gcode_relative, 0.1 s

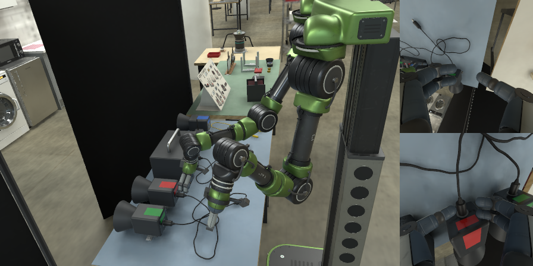R 575 146 94, 19 38 -91, 0 92 39, 32, tips 0 -25 129, 12 23 130, -12 23 130. L 363 469 292, 25 -26 -93, 8 97 -25, 32, tips 0 25 130, 12 -24 130, -12 -24 130. Base. Camera 165 1146 983, 26 -83 -49, -96 -24 -10

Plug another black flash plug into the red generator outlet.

T1 G91 G1 X-12.6 Y-2.7 Z7.0 A0.6 B-0.9 C-6.6 S31.8
T2 G91 G1 X0.0 Y0.0 Z0.0 A0.0 B0.0 C0.0 S31.7
